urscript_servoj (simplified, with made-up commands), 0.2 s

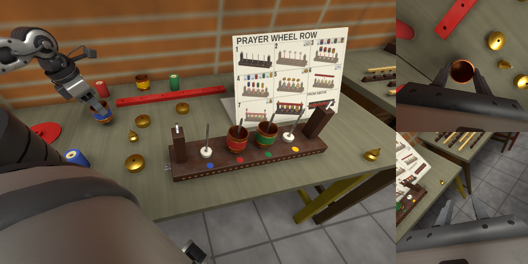R joints 89 93 -62 130 -95 71 32, 413 -339 1017, 70 10 -71, 15 -99 0, 43. L joints 94 120 -96 108 -87 75 -22, 247 562 831, 25 -4 -97, -16 -99 0, 52. Torso joints 297. Base. Head 38 47. Camera 103 50 1170, 54 43 -73, 62 -78 0
right: servoj([1.5460, 1.6257, -1.0774, 2.2759, -1.6603, 1.2435, 0.5540])
right: rq_move(154)
left: servoj([1.6472, 2.0979, -1.6669, 1.8803, -1.5202, 1.3137, -0.3887])
left: rq_move(135)
set_torso([0.297])
set_base([0.000, 0.000, 0.0000])
set_head([0.6681, 0.8118])

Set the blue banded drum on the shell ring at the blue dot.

right: servoj([1.5455, 1.6271, -1.0784, 2.2760, -1.6602, 1.2418, 0.5530])
left: servoj([1.6319, 2.0552, -1.5776, 1.9674, -1.5178, 1.3736, -0.2436])
left: rq_move(147)
set_base([0.000, 0.000, -0.0002])
